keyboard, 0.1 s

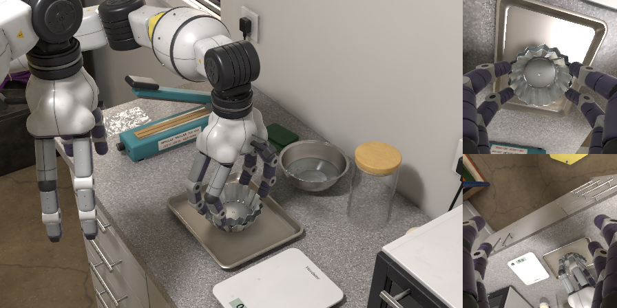R -279 716 876, 0 100 0, -9 0 100, 202, tips 29 -117 235, 29 116 235, -29 116 235, -29 -116 235. L -3 920 1073, 0 100 0, -70 0 -71, 109, tips 30 67 234, 29 -67 235, -29 -67 235, -29 67 234. Camera 987, 0 60 80, 100 1 0

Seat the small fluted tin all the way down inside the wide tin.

L> z6 thumb 0 2 0 index 0 -3 0 middle 0 -3 0 ring 0 2 0
